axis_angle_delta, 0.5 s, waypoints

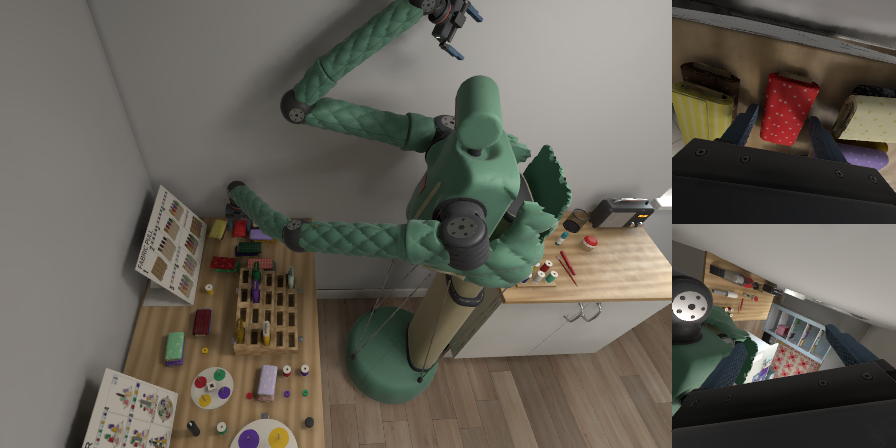R 113 -292 965, -82 -22 -52, -30 -60 74, 110. L 870 -198 21, -2 19 -98, -99 -10 0, 70. Base. Camera 485 950 1462, -3 -65 -76, -99 -7 10

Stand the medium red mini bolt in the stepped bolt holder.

right position: 0.0 0.0 0.0
left position: 0.1 0.0 -0.3; rotation: 0.57 0.81 -0.09 0.2; gripper: 4.5
base: 0.0 0.0 0.0
